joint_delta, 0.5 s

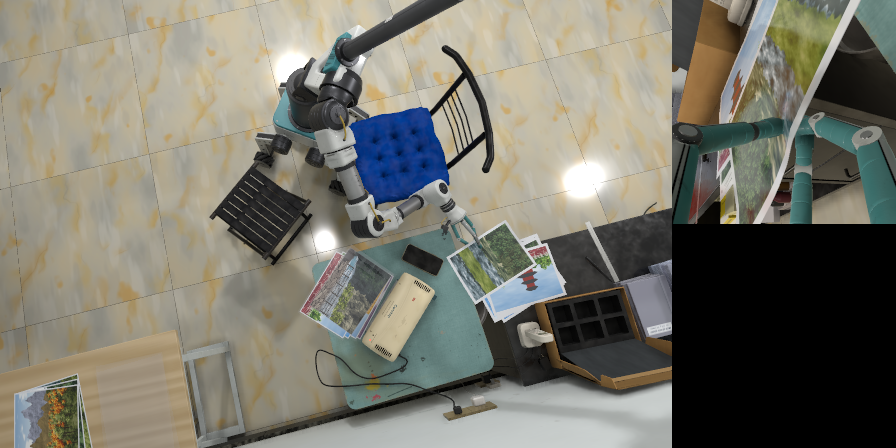R joints 88 44 -103 91 -16 -74 -49, 868 -308 12, 84 -40 -37, -26 30 -92, 5, tips 0 -5 199, 2 0 199, 16 11 196. Torso joints 10. Base. Camera 467 -800 1866, -9 19 -98, 93 37 -1

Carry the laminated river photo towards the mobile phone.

R495499498501505487492573t500541478i453474467m528464472 B500500500
